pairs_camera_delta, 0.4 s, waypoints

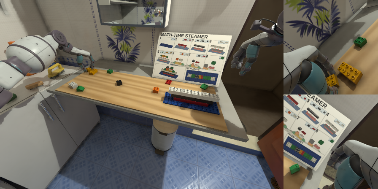R 472 -128 534, 0 79 61, 31 -58 75, 58, tips 21 19 153, 34 97 154, 9 97 154. L -404 -200 841, 2 76 65, -61 53 -60, 31, tips 22 -30 153, 34 -80 155, 9 -83 154. Base. Head 11 38. Camera 389, 0 -79 -61

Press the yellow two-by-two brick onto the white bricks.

R: position x=+0 y=+0 z=+0 grip=+1 thumb thumb_x=+0 thumb_y=+0 thumb_z=+0 index index_x=+0 index_y=+0 index_z=+0 | L: position x=+0 y=-2 z=-1 grip=-5 thumb thumb_x=+0 thumb_y=-2 thumb_z=+0 index index_x=+0 index_y=+4 index_z=-1 middle middle_x=+1 middle_y=+2 middle_z=+0 | base forward=+0 left=+0 turn_left=+0.0
